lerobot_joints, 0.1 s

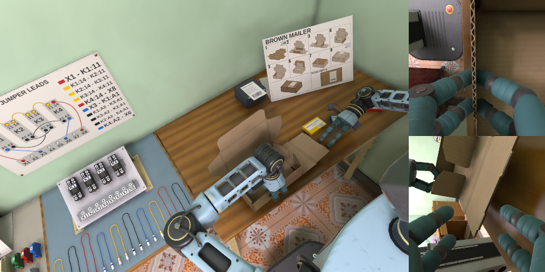R joints 44 76 -70 82 -28 81 -126, 395 -294 69, -10 92 -38, 24 -35 -91, 49, tips 19 -32 131, 19 33 131, -19 33 132, -19 -32 131. L joints 74 28 -84 115 -99 90 87, 349 16 77, -7 -9 -99, 100 0 -8, 0, tips 19 4 131, 19 -9 130, -19 -8 130, -19 5 130. Torso joints 661. Base. Camera 105 281 888, 59 -18 -79, -50 -85 -18
{"right_j1.pos": 44.0, "right_j2.pos": 76.0, "right_j3.pos": -69.9, "right_j4.pos": 82.1, "right_j5.pos": -27.8, "right_j6.pos": 80.5, "right_j7.pos": -125.9, "right_grip.pos": 43, "right_thumb_x.pos": 18.6, "right_thumb_y.pos": -32.2, "right_thumb_z.pos": 131.1, "right_index_x.pos": 18.6, "right_index_y.pos": 32.5, "right_index_z.pos": 131.3, "right_middle_x.pos": -18.6, "right_middle_y.pos": 32.7, "right_middle_z.pos": 131.5, "right_ring_x.pos": -18.6, "right_ring_y.pos": -32.4, "right_ring_z.pos": 130.7, "left_j1.pos": 73.7, "left_j2.pos": 27.6, "left_j3.pos": -84.3, "left_j4.pos": 115.3, "left_j5.pos": -99.4, "left_j6.pos": 89.5, "left_j7.pos": 86.9, "left_grip.pos": 0, "left_thumb_x.pos": 18.6, "left_thumb_y.pos": 3.7, "left_thumb_z.pos": 130.5, "left_index_x.pos": 18.6, "left_index_y.pos": -8.9, "left_index_z.pos": 130.1, "left_middle_x.pos": -18.6, "left_middle_y.pos": -8.2, "left_middle_z.pos": 130.5, "left_ring_x.pos": -18.6, "left_ring_y.pos": 4.6, "left_ring_z.pos": 129.9, "t1.pos": 661.1, "forward.pos": 0.0, "left.pos": 0.0, "turn_left.pos": 0.0}

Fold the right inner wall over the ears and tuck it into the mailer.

{"right_j1.pos": 43.8, "right_j2.pos": 75.7, "right_j3.pos": -70.1, "right_j4.pos": 81.5, "right_j5.pos": -27.8, "right_j6.pos": 80.7, "right_j7.pos": -126.7, "right_grip.pos": 43, "right_thumb_x.pos": 18.5, "right_thumb_y.pos": -32.0, "right_thumb_z.pos": 131.1, "right_index_x.pos": 18.6, "right_index_y.pos": 32.6, "right_index_z.pos": 131.2, "right_middle_x.pos": -18.6, "right_middle_y.pos": 32.2, "right_middle_z.pos": 131.9, "right_ring_x.pos": -18.6, "right_ring_y.pos": -32.5, "right_ring_z.pos": 130.7, "left_j1.pos": 73.4, "left_j2.pos": 29.2, "left_j3.pos": -82.4, "left_j4.pos": 114.4, "left_j5.pos": -96.4, "left_j6.pos": 89.1, "left_j7.pos": 84.3, "left_grip.pos": 0, "left_thumb_x.pos": 18.5, "left_thumb_y.pos": -16.7, "left_thumb_z.pos": 118.3, "left_index_x.pos": 18.6, "left_index_y.pos": 18.8, "left_index_z.pos": 113.0, "left_middle_x.pos": -18.6, "left_middle_y.pos": 20.8, "left_middle_z.pos": 112.0, "left_ring_x.pos": -18.6, "left_ring_y.pos": -21.2, "left_ring_z.pos": 112.2, "t1.pos": 661.2, "forward.pos": 0.1, "left.pos": 0.0, "turn_left.pos": 0.0}
